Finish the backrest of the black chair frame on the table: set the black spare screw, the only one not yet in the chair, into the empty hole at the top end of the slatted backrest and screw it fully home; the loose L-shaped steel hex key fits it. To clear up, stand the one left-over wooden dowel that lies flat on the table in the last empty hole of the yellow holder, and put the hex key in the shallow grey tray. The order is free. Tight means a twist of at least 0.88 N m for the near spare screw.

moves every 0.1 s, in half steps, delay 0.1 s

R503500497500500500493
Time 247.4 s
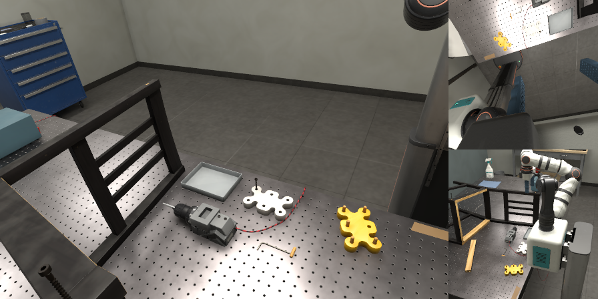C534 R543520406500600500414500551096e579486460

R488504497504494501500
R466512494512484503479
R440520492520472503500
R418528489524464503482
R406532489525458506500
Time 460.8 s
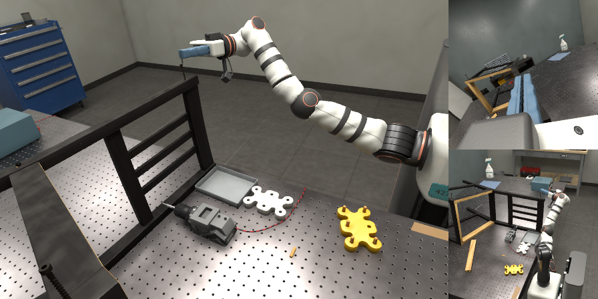C534 R465555450420490441440515578003e548594438

R503502497502502500500
R503502497
R503502497500500500500
hold
hold
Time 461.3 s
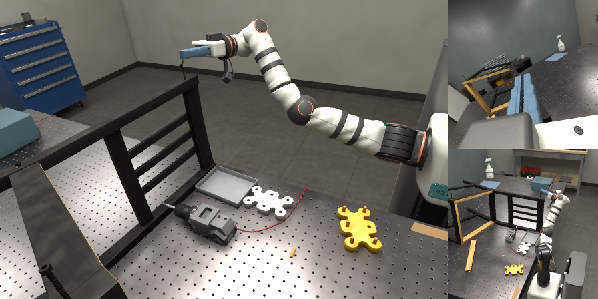C534 R465555450419490443442515580003e546599438

R500504498500502500500
R500506498500506498500
R500506498502508499500
R502506499502506499500
R502506499503506497500
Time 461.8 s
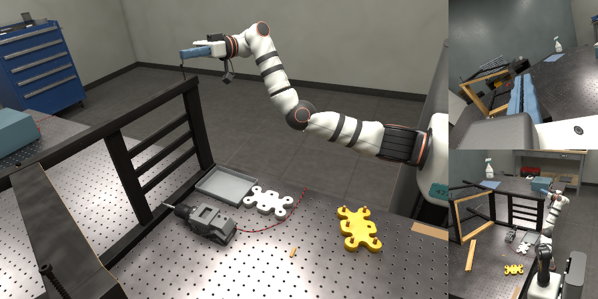C534 R465555450416490446445514583003e545605439

R504506499503506495500
R502508499503506495500
R503504497503506497500
hold
hold
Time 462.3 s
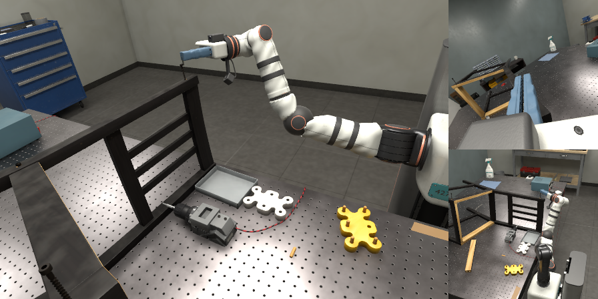C534 R466557450413494451451514586003e544608440

hold
R498500500501500496500
R499494498504500493500
R497486493509510490500
R493486494511524486500
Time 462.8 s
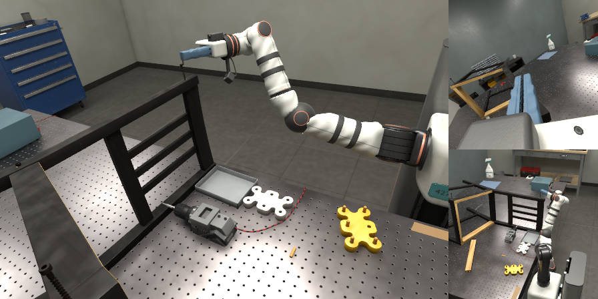C534 R465556451413498451452515586003e546598434

R491492494509544486500
R493500494509558488500
R495504495510564494500
R497502497507566504500
R500502498507558512500
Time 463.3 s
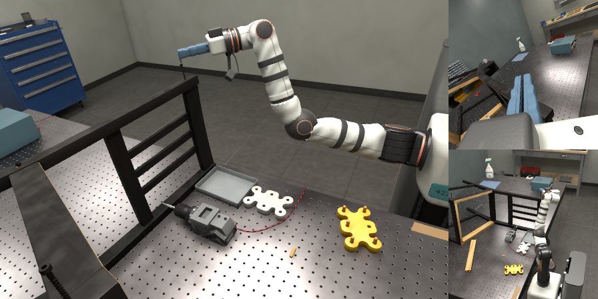C534 R463555450401510491492511599003e542605425

R503502497507540514500
R504500499506522512500
R504500499503510507500
R502502499501504502500
hold
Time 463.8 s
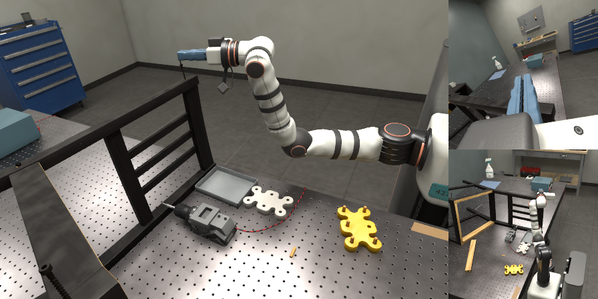C534 R464555450403500525525507597003e540618426

hold
R500502500500504498500
R500502502500508498500
hold
R500502500500502498500
